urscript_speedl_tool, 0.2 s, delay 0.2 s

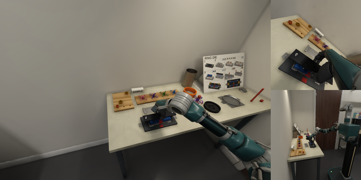R 142 487 382, 1 100 0, -24 1 97, 34, tips 15 23 124, 23 72 125, 6 72 125, -10 43 56, -22 42 51. Base. Head -11 38. Camera 552, 0 62 79, 100 0 0

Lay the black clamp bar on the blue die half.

speedl(in_tool([0.000, 0.000, 0.004, 0.00, 0.00, 0.00]), a=5)
rq_move(204)
set_thumb([-0.004, -0.015, 0.007])
set_index([0.000, 0.008, 0.003])
set_middle([0.001, 0.007, 0.003])
set_ring([0.000, 0.000, 0.000])
set_little([0.000, 0.000, 0.000])
set_base([0.000, 0.000, 0.00])
set_head([0.00, 0.00])
